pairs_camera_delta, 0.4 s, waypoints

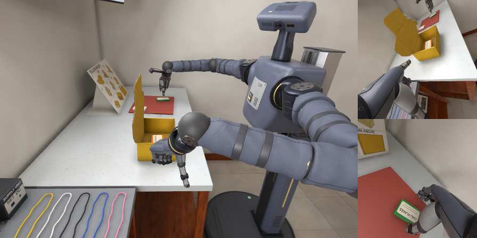R -116 -195 1445, -4 90 43, -23 -43 87, 79, tips 15 -1 125, 21 94 126, 4 94 125, -12 95 122, -27 94 107. L -26 148 597, -6 89 46, 57 41 -71, 96, tips 17 31 114, 27 -146 94, 5 -40 64, -9 -38 59, -21 -38 54. Base. Camera 1326, 4 -90 -43

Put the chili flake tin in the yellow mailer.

R: position x=-1 y=+30 z=+16 rotation rx=+0.0 ry=+0.8 rz=+0.4 grip=-4 thumb thumb_x=+0 thumb_y=+3 thumb_z=+0 index index_x=+0 index_y=-1 index_z=+0 middle middle_x=+0 middle_y=-1 middle_z=+0 ring ring_x=+0 ring_y=-1 ring_z=+0 little little_x=+0 little_y=+1 little_z=+0 | L: position x=+0 y=+0 z=+0 thumb thumb_x=+0 thumb_y=+0 thumb_z=+0 index index_x=+0 index_y=-1 index_z=-2 middle middle_x=+0 middle_y=+0 middle_z=+0 ring ring_x=+0 ring_y=+0 ring_z=+0 little little_x=+1 little_y=+1 little_z=+0 | base forward=+0 left=+0 turn_left=+0.0
